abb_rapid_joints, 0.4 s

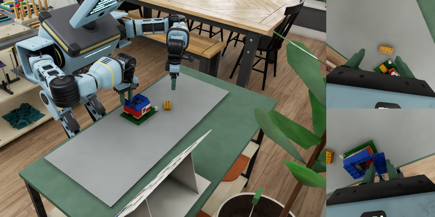R joints 125 25 -90 117 96 -90 -75, 402 -56 136, -1 0 -100, -22 -98 1, 31. L joints 127 46 -92 109 95 -92 99, 490 210 147, 0 1 -100, 58 -81 -1, 87. Torso joints 364. Base. Camera 1175 -880 938, -45 66 -60, 81 59 4
T_ROB_R: MoveAbsJ [125.1,24.7,-89.9,116.7,95.9,-90.1,-75.3], vmax, fine, tool0;
T_ROB_R: g_MoveTo 30.7;
T_ROB_L: MoveAbsJ [127.3,45.6,-92.0,108.8,95.4,-91.8,98.7], vmax, fine, tool0;
T_ROB_L: g_MoveTo 86.6;
Set_torso [364.0];
Set_base [0.0,0.0,0.0];

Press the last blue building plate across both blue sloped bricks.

T_ROB_R: MoveAbsJ [124.2,17.9,-90.5,111.9,94.5,-89.0,-83.9], vmax, fine, tool0;
T_ROB_R: g_MoveTo 0.7;
T_ROB_L: MoveAbsJ [127.1,45.6,-92.1,108.8,95.3,-91.6,98.7], vmax, fine, tool0;
Set_torso [365.2];
Set_base [-0.1,-0.1,0.0];
